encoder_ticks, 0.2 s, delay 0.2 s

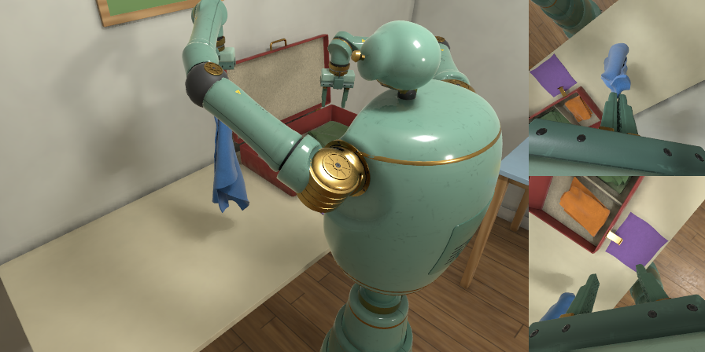R joints 102 58 -94 104 -122 108 56, 461 -302 420, 10 0 -99, -70 -71 -7, 59. L joints 120 18 -99 61 160 -130 45, 523 142 585, 0 1 -100, 71 70 1, 3. Torso joints 495. Base. Camera -373 741 1037, 63 -53 -57, -67 -74 -4
3207,2705,980,3231,656,3279,2685,59,3416,2255,917,2743,3871,573,2556,3,495,0,0,2048

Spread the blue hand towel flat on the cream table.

3207,2705,980,3232,656,3280,2685,59,3416,2256,917,2743,3871,573,2557,0,495,0,0,2048
